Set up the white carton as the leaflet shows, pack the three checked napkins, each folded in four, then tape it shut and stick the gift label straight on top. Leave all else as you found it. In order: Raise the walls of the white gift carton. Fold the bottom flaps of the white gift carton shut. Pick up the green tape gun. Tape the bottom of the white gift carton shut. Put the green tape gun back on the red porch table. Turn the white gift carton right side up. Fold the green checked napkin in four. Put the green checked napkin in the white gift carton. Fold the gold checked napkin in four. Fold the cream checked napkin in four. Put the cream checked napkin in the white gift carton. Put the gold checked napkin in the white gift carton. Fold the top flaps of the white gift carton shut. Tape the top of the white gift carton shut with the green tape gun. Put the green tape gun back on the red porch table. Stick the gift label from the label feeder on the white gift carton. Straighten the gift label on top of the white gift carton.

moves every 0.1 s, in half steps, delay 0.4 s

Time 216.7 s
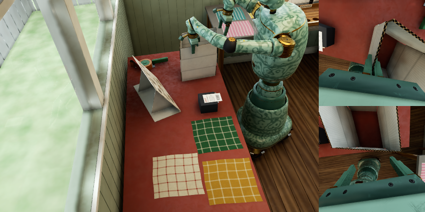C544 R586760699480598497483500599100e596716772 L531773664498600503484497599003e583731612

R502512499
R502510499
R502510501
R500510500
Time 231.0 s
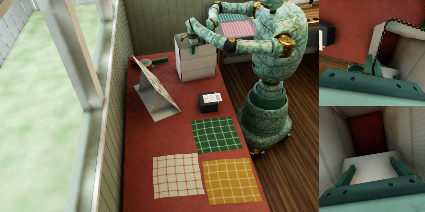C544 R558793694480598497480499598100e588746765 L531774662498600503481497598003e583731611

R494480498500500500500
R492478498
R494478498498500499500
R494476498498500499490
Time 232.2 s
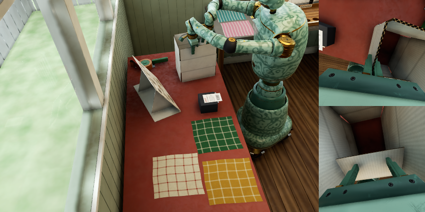C544 R555780694480598497480500598070e587737764 L530774662498600503481497598003e583731611

R480444511487502509500
R480446511485500508490
R480446511485500510500
R483450510487500509500
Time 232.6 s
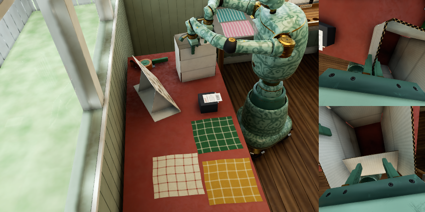C544 R553770695478597493480503598050e588731765 L530774662498600503481497598003e583731611

R490468507492500506500
hold
hold
hold
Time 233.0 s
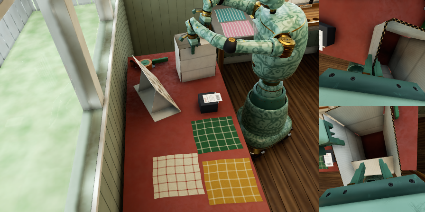C544 R548758697472594483481512597040e591730769 L530773662498600503481497598003e583731611

R471498492499502504494
R438496484497504510490
R426496481497504512500
R426496483497502512494
R428494484496502513500
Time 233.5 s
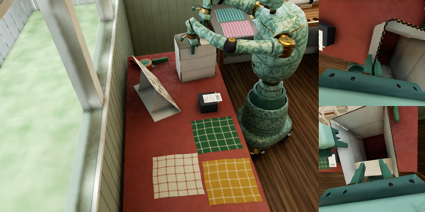C544 R547755698470593480480514597040e592729771 L530774662498600503481497598003e583731611

R428494484498504514496e480520459
R428494484498504514500
R428496482497502512500
R435498481497502510500
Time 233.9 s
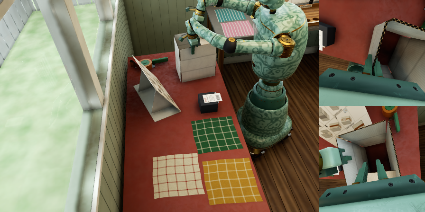C544 R533755695463591479481515597024e587732764 L530774662498600503481497598003e583731611

R442504484
R444506484
R445506482
R445504482
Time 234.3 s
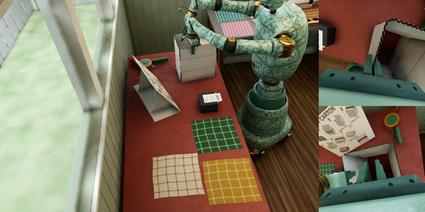C544 R516754691456587478482515597020e583735754 L530774662498600503481497598003e583731611

R451504484
R470500489
hold
hold
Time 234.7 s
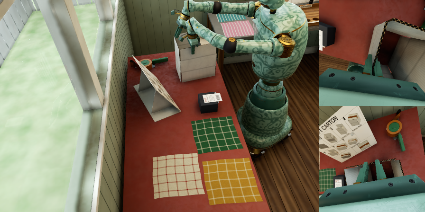C544 R504755687454586478483516597020e580734742 L530773662498600503481497598003e583731611

hold
R500500500
R500504500
R502508501
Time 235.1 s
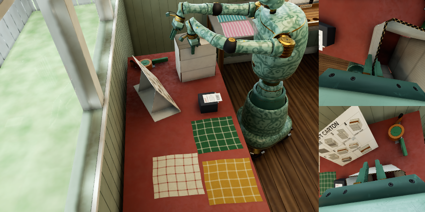C544 R496756685454586478483515597020e580732733 L530774662498600503481497598003e583731611

R502510501
R500510500
R500510500
R502510501500498500500
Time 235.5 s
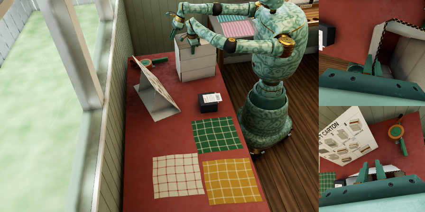C544 R496756685454586478483515597020e580733734 L530774662498600503481497598003e583731611

R502510501
R500510500
R500510500
R502508501
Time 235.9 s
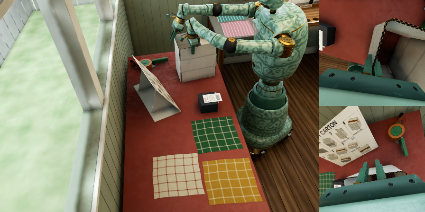C544 R496759685454586478483515597020e579735734 L530774662498600503481497598003e583731611

R502508501
R500510500
R500510500
R500510500
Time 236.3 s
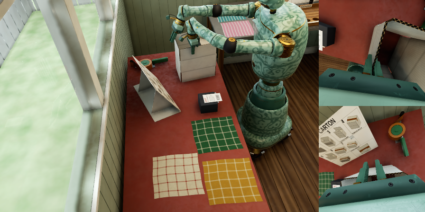C544 R496762685454586478482515597020e579736735 L530774662498600503481497598003e583731611

R502510501
R502510499
R501504498499500502500
R500500500
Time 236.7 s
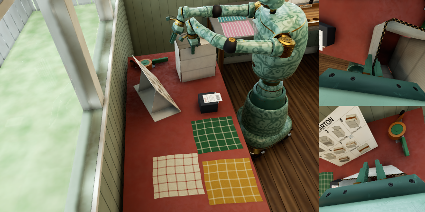C544 R496764685454586478482516597020e579738735 L530774662498600503481497598003e583731611

hold
hold
hold
R506498500
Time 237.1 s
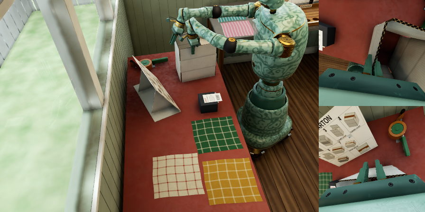C544 R496766685453586478482515597020e579739736 L530774662498600503481497598003e583731611

R512498501
R514498502501500498500
R514498502
R512498501
R512500503
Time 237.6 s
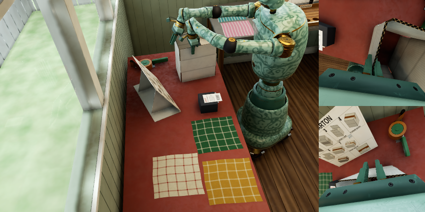C544 R496766685453586478482515597020e579739737 L530774662498600503481497598003e583731611

R512500503
R512500501
R512502501
R514502502
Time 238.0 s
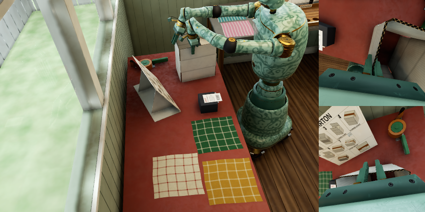C544 R499766685454586478482515597020e580740739 L530774662498600503481497598003e583731611

R514500502
R512500501
R512500501
R512502501
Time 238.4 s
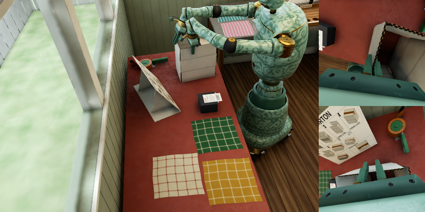C544 R501766686454586478482515597020e580741742 L530774662498600503481497598003e583731611

R512502501
R512502501
R514504502
R514504502
